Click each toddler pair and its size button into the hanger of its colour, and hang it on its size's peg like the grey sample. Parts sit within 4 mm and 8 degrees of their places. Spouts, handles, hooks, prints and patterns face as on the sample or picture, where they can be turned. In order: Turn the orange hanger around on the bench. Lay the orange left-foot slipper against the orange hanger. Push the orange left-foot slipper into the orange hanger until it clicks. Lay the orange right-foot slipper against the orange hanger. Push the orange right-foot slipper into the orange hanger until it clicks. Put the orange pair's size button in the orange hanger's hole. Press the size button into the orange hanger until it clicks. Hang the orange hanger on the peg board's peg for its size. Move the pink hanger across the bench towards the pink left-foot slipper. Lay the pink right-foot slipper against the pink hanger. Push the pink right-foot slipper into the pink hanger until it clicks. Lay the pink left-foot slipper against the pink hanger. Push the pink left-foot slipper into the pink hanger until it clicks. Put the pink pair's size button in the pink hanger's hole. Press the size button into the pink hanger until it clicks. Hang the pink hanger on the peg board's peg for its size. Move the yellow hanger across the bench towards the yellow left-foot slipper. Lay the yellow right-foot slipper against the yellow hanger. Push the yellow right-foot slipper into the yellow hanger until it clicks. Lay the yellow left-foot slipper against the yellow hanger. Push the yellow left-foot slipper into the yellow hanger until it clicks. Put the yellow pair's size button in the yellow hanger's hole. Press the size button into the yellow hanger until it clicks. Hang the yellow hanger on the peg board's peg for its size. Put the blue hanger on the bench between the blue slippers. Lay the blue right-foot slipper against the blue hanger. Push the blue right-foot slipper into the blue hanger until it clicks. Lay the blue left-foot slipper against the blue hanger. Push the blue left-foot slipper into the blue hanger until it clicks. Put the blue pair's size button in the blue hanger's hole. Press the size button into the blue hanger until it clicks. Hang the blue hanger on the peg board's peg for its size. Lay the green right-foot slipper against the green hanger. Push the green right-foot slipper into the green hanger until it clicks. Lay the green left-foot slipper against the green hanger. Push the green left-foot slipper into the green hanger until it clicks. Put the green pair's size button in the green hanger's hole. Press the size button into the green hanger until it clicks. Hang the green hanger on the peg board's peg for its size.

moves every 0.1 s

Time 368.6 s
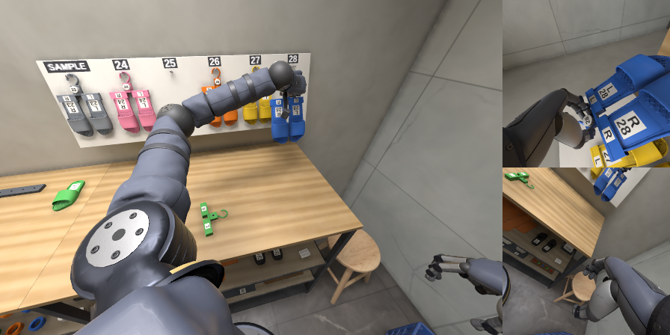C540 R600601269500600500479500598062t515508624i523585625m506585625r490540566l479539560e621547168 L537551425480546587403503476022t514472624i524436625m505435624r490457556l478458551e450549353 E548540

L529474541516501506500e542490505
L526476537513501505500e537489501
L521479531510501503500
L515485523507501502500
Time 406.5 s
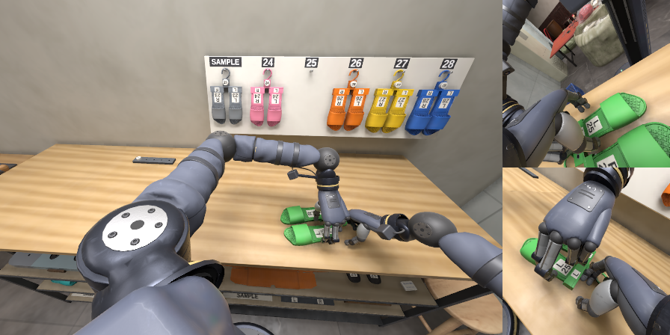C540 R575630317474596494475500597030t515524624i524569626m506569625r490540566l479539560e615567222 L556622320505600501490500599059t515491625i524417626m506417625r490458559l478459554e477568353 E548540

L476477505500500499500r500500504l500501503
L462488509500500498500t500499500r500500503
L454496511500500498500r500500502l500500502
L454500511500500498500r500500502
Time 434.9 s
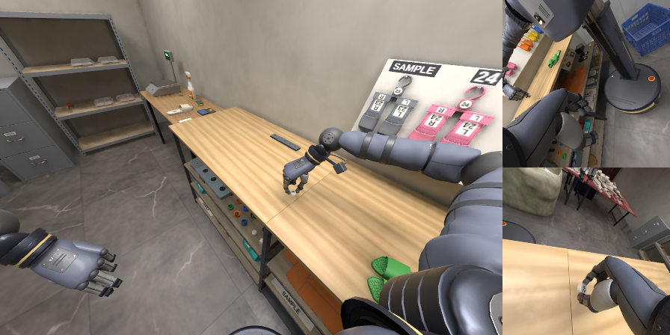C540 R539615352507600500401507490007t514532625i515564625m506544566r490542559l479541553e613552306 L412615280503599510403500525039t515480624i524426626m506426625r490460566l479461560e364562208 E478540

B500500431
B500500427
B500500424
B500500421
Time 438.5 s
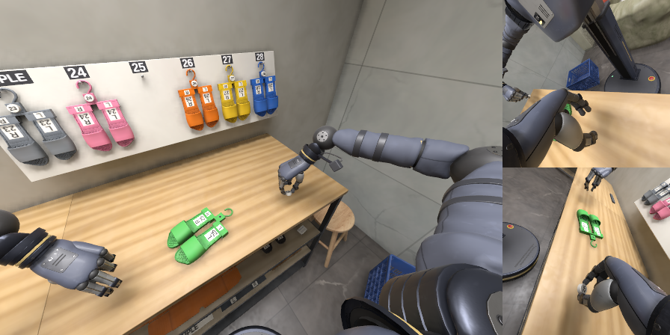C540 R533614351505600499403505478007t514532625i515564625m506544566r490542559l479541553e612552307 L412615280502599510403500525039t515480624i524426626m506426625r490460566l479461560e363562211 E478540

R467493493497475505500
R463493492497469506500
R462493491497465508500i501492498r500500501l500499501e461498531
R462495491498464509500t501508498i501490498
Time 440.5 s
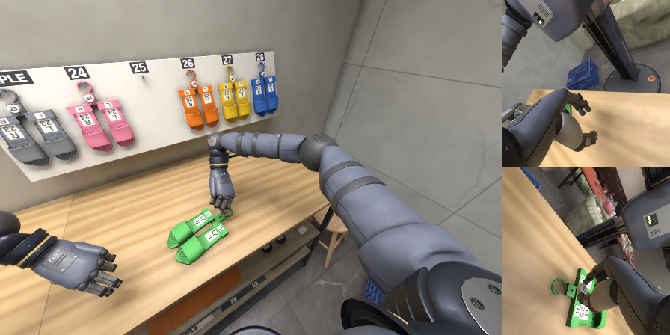C540 R474620337470594483547499412007t515532625i515564625m507544566r490542559l479541553e543561334 L412615280502599510403500525039t515480624i524426626m506426625r490460566l479461560e363562211 E478540

R498507498500498500500
R496513498499496500500
R497515498
R499512499
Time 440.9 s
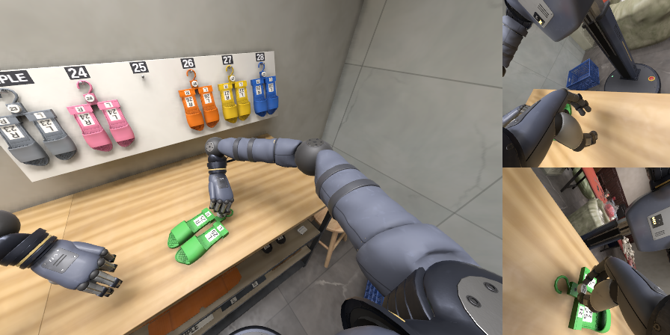C540 R473625336471594481551498414007t515532625i515564625m507544566r490542559l479541553e540564334 L412615280503599510403500525039t515480624i524426626m506426625r490460566l479461560e364562211 E478540

R500509500
R500507500
hold
hold
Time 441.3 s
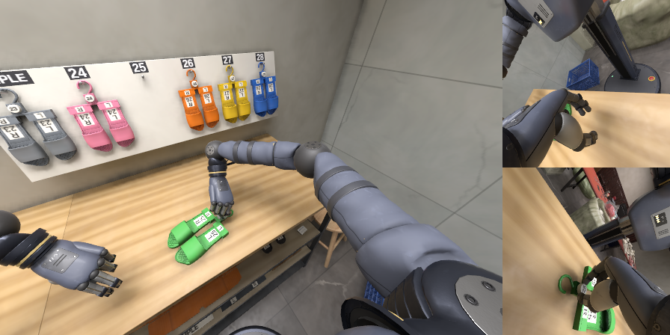C540 R473627336471594481551498414007t515532625i515564625m507544566r490542559l479541553e540565333 L412615280502599510403500525039t515480624i524426626m506426625r490460566l479461560e363562211 E478540

hold
R500500500t500503499i500496499
R500501500t499500500i500499500
Rt500499500i500502500
R500500500t500497500i500503500
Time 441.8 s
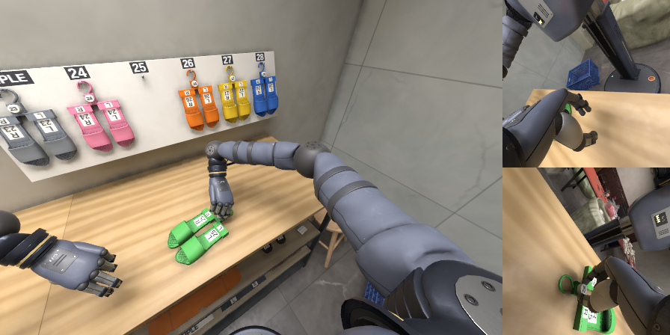C540 R473627336471594481551499414009t514531625i515565626m507544566r490542559l479541553e539566333 L412615280502599510403500525039t515480624i524426626m506426625r490460566l479461560e363562211 E478540

R500495500t500496500i500504500
R500490500500499500500t500494500i500504500m500500502r500500502l500500502e500492501
R498490502503499496500t501496500i500501500m500499503r500500503e493489500
R495494504506500491500m500498504r500500504e483489498
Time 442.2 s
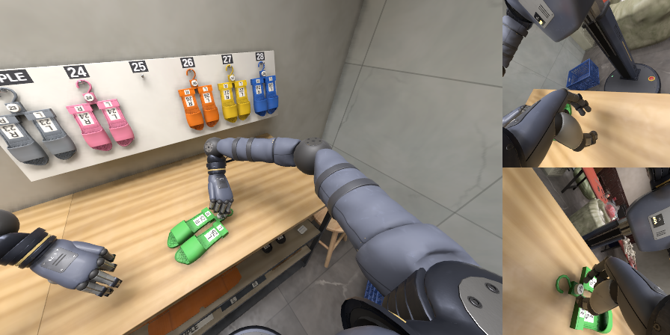C540 R472624336473595483551499414016t514525625i515569625m507544568r490542560l478540555e538562334 L412615280502599510403500525039t515480624i524426626m506426625r490460566l479461560e363562211 E478540

R493497505507500489500t501500500m500499504l500500502
R493499505507500488500m500500502r500500502
R494500505508500488500m500500502r500500502l500500502
R494500505508500490500m500501502
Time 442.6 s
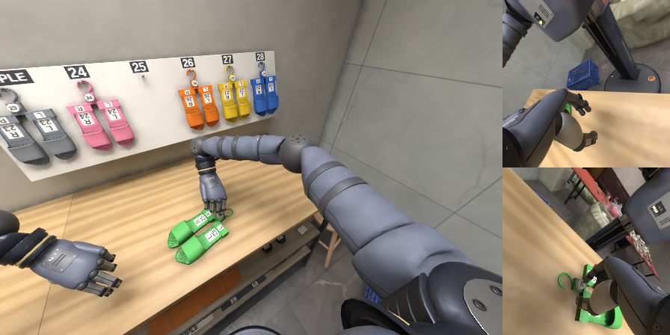C540 R470624339490599493551499414016t515525625i515568626m507542572r490542564l478540557e528559332 L412615280502599510403500525039t515480624i524426626m506426625r490460566l479461560e364562211 E478540

R496502503505500493500l500500502
R498505501502500496500r500499501
R500507501m499501501
R500507501r500499501l501499501
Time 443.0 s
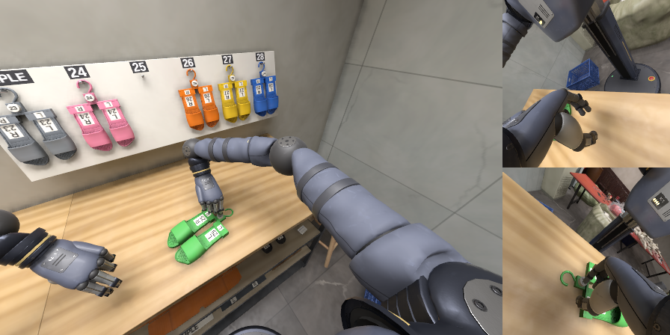C540 R469625340498600498551499414016t515525625i515568625m506543574r490541565l478540558e523560330 L412615280502599510403500525039t515480624i524426626m506426625r490460566l479461560e363562211 E478540

R500509501m500500501
R500511502
R499513503i500501500
R499516503501500501500
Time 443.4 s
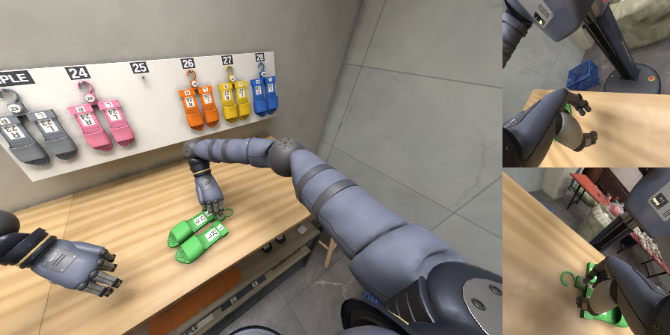C540 R469626341498600497551499414016t515525625i515568625m506543574r490540566l479539559e522561330 L412615280502599510403500525039t515480624i524426626m506426625r490460566l479461560e363562212 E478540

R499519503i500500501
R498521504
R498524504
R498526505i500500502
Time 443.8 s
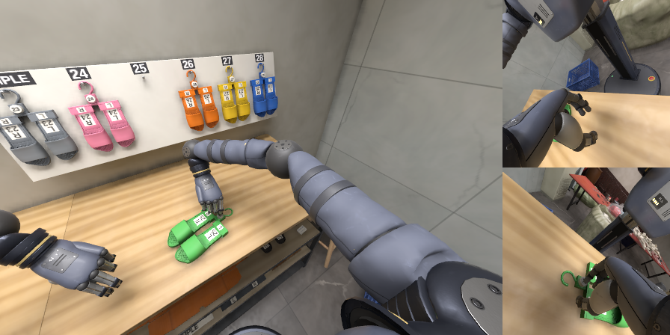C540 R469626342498600496551498414016t515525625i515568624m507543574r490540566l479539559e520562331 L412615281502599510403500525039t515480624i524426626m506426625r490460566l479461560e363563213 E478540

R498527505
R498526504
R498522504i500500503e504504501
R499518504i500501503e506500502
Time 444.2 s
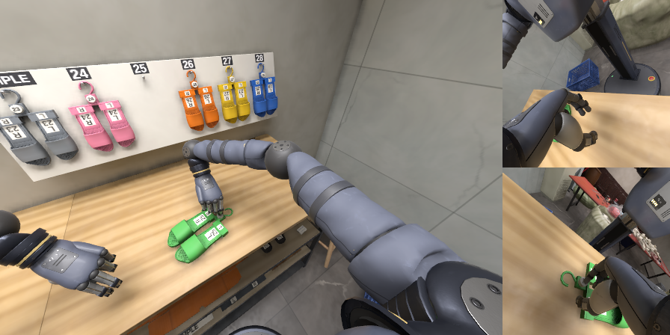C540 R469626342499600496551497414016t515525625i515568625m507543574r490540566l479539559e520562330 L412615281502599510403500525039t515480624i524426626m506426625r490460566l479461560e363563213 E478540

R499514502
R500511501
R500506501
R500502500
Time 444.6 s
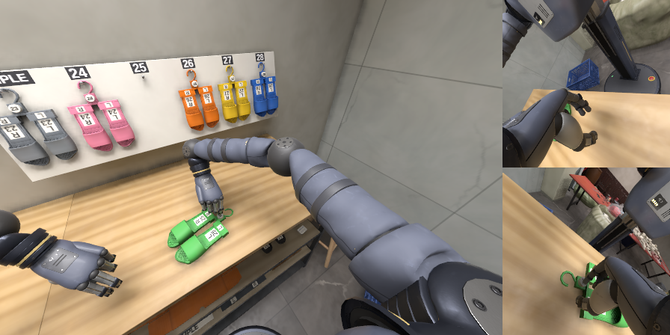C540 R469625341498600497551498414015t515525625i515567626m507543574r490540566l479539559e522560330 L412615280502599510403500525039t515480624i524426626m506426625r490460566l479461560e363562212 E478540

R500498500i500502500
R501494500
R501490500
R501490500i500500499
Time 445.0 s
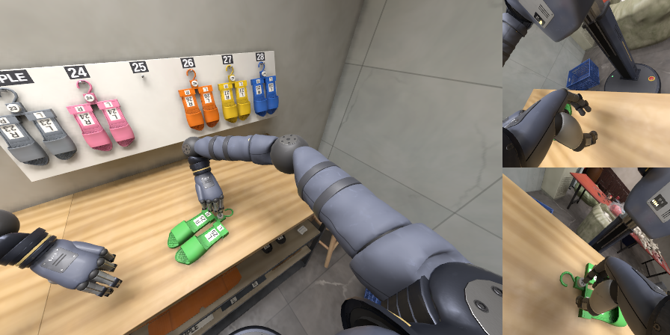C540 R470623340497600498551500414016t515525625i515569626m507543575r490540566l479539559e524558330 L412615280503599510403500525039t515480624i524426626m506426625r490460566l479461560e363562211 E478540

R500494500
hold
hold
hold
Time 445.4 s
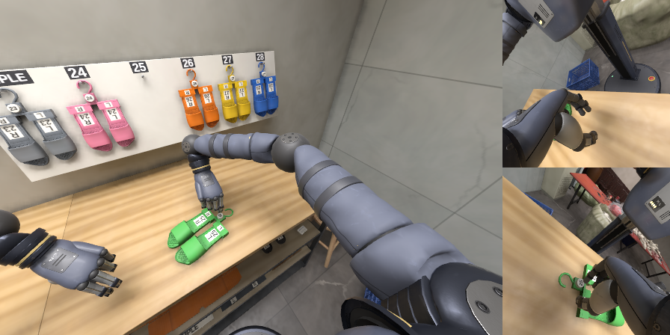C540 R470621340497600498551500414016t515525625i515568626m507543575r490540566l479539559e524558330 L412615280503599510403500525039t515480624i524426626m506426625r490460566l479461560e363562211 E478540

R500492500500503500500 L507498506500501500500
R502485500500508500500 L516496514500503500500
R510484500500515500500 L525494523499505501500
R520486500499521499500 L532493530499507501500
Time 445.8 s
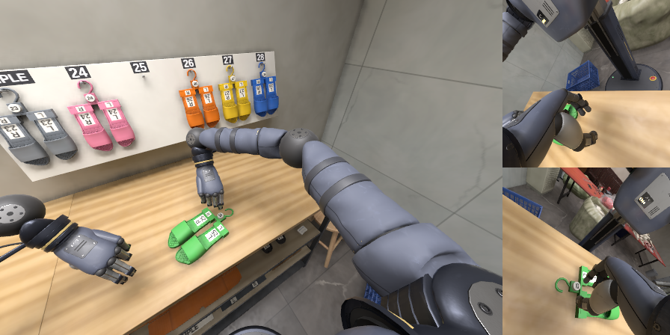C540 R472616340497600499536500407016t515525625i515568626m507543575r490540566l479539559e529556332 L420613287503600509405500530039t515480624i524426626m506426625r490460566l479461560e365564220 E478540

R530489501499527499500 L540491537499510501500
R536492501499532500500e560490507 L544490541499512501500e521500568
R537493500499535500500e564489502 L546492542499514501500e529498570
R535493500499537499500e564493497 L546496542499514501500e535499566
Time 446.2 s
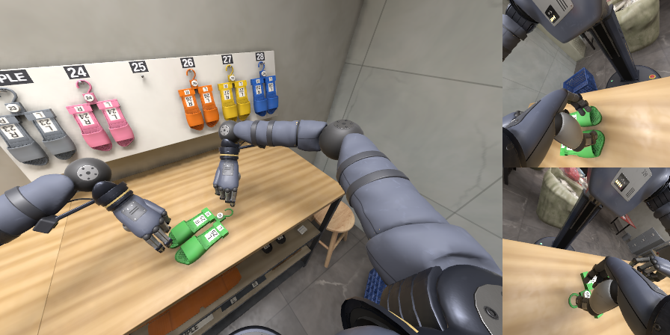C540 R487612340498600499488499401016t515525625i515568626m507543575r490540566l479539559e553552334 L439609305503600506412499548039t515480624i524426626m506426625r490460566l479461560e373564248 E478540

R533494500499537499500e562496492 L546503542499514501500e543501564
R532494500499536499500e560496487 L546509542499514501500e548503557
R531494500499536500500e558496482 L545512541499514501500e555505553
R531494500499537500500e556495477 L544514540499513501500e559503546
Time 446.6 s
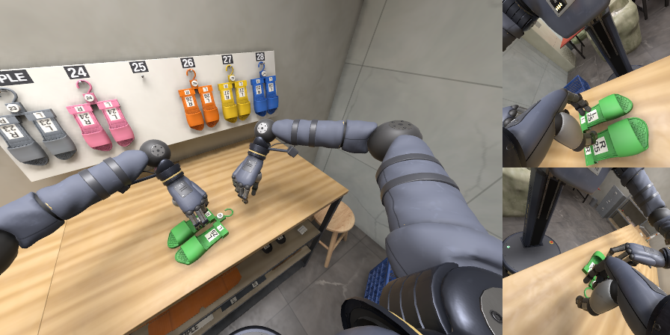C540 R499609340498600499443499418016t515525625i515568626m507543575r490540566l479539559e580550329 L456613321502600503422500563039t515480624i524426626m506426625r490460566l479461560e394565274 E478540

R531495499499536499500e554495473 L539513535500510500500
R530494499499536499500 L532511529501508500500
R530494499500536499500 L523508521501505500500
R531493500500536499500 L515506513500503500500
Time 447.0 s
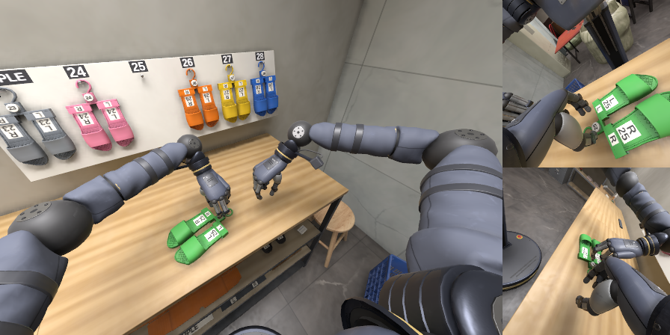C540 R514606340499600500406499466016t515525625i515568626m507543575r490540566l479539559e602548316 L471617334502600502431500573039t515480624i524426626m506426625r490460566l479461560e416566286 E478540

R532493500500537500500 L507503507
R532494500500537500500
R534494499500536499500 L499500500501500500500
R535493499499534499500
